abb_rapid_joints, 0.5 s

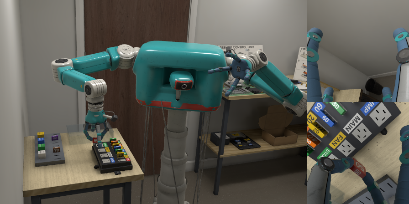R joints 57 66 -57 109 82 -89 115, 433 -307 103, -1 0 -100, 46 -89 0, 23, tips 0 -18 123, 81 0 119, 0 19 123, -79 0 121. L joints 40 58 -7 139 -131 60 -55, 461 188 419, 82 -57 -11, -57 -82 -5, 126, tips 0 73 123, 73 0 123, 0 -73 123, -73 0 123. Torso joints 491. Base. Camera 1643 71 705, -94 -11 -33, -14 99 5
T_ROB_R: MoveAbsJ [57.2,65.5,-56.8,108.5,82.1,-89.5,115.4], vmax, fine, tool0;
T_ROB_R: g_MoveTo 23.1;
T_ROB_R: Set_thumb [0.0,-17.7,122.6];
T_ROB_R: Set_index [81.0,0.0,119.4];
T_ROB_R: Set_middle [0.0,18.7,122.7];
T_ROB_R: Set_ring [-79.0,0.0,120.6];
T_ROB_L: MoveAbsJ [39.6,57.6,-6.9,139.4,-131.3,59.6,-54.7], vmax, fine, tool0;
T_ROB_L: g_MoveTo 126.1;
T_ROB_L: Set_thumb [0.0,72.7,123.1];
T_ROB_L: Set_index [72.8,0.0,123.1];
T_ROB_L: Set_middle [0.0,-72.8,123.1];
T_ROB_L: Set_ring [-72.8,0.0,123.1];
Set_torso [491.4];
Set_base [0.0,0.0,0.0];

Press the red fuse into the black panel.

T_ROB_R: MoveAbsJ [65.5,46.8,-61.7,96.9,78.4,-91.9,122.9], vmax, fine, tool0;
T_ROB_R: g_MoveTo 8.5;
T_ROB_R: Set_thumb [0.0,-1.4,113.9];
T_ROB_R: Set_index [76.4,0.0,121.6];
T_ROB_R: Set_middle [0.0,-6.4,108.9];
T_ROB_R: Set_ring [-77.2,0.0,121.5];
